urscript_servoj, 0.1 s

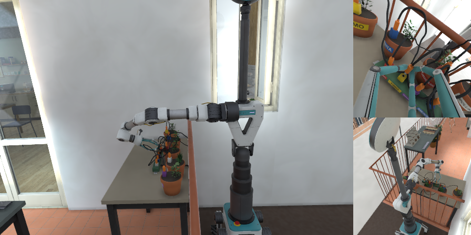R joints 119 80 96 59 15 104 35, -162 -609 100, -23 87 -43, 96 27 4, 6, tips 0 -20 197, 3 2 199, -4 2 199. Torso joints 336. Base. Camera 1339 -369 746, -96 -6 -27, -4 100 -6
servoj([2.0812, 1.4030, 1.6798, 1.0223, 0.2697, 1.8182, 0.6031])
rq_move(247)
set_thumb([0.000, -0.020, 0.197])
set_index([0.003, 0.002, 0.199])
set_middle([-0.004, 0.002, 0.199])
set_torso([0.336])
set_base([0.000, 0.000, 0.0000])

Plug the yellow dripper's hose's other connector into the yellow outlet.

servoj([2.0946, 1.4424, 1.7314, 0.9774, 0.2320, 1.8211, 0.6357])
rq_move(189)
set_thumb([0.000, 0.006, 0.188])
set_index([-0.035, -0.020, 0.175])
set_middle([0.035, -0.020, 0.175])
set_base([0.000, 0.000, 0.0001])
